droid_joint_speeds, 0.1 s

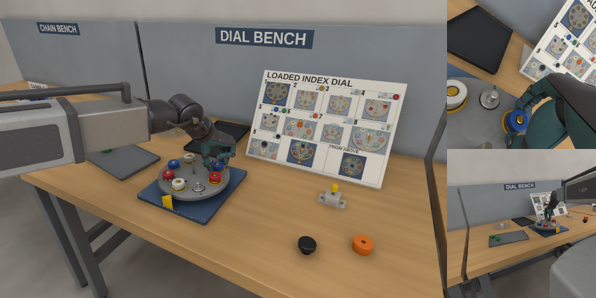R joints 22 83 106 8 -46 -13, 701 -226 65, 0 0 -100, 98 -22 0, 40, tips 15 20 122, 24 75 123, 6 76 123, -9 31 78, -18 32 69. Torso joints 618. Base. Camera 138 -590 494, 74 45 -50, 50 -86 -3

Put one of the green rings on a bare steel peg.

[0.00, 0.12, -0.014, -0.01, -0.12, 0.02, 0.56, 0.000, 0.000, 0.000, 0.000, 0.000, 0.000, 0.000, 0.000, 0.000, 0.000, 0.000, 0.000, 0.000, 0.000, 0.000, 0.000, 0.000, 0.000, 0.00]
